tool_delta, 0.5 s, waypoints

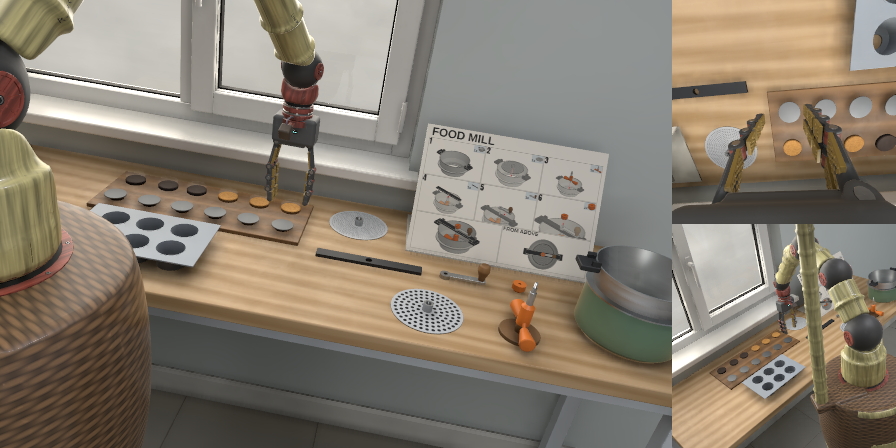R -31 557 1175, 0 100 -2, -98 0 18, 63. Base. Camera 668, 6 47 88, 99 -13 0

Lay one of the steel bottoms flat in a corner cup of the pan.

R482510548499499494500 B500500500
